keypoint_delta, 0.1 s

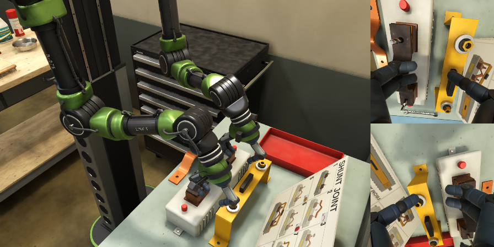R 59 659 497, -1 100 1, -73 -1 68, 42, tips 0 -30 129, 12 29 131, -12 29 131. L 155 665 655, -2 100 2, 81 3 -58, 48, tips 0 33 130, 12 -32 131, -12 -32 131. Base. Camera 1683, -2 62 78, 100 2 0

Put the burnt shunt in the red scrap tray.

R443483496494500497510502500t500499500i500500500m500500500 L438488499503501497495501502t500500500i500500500m500500500 B500500500
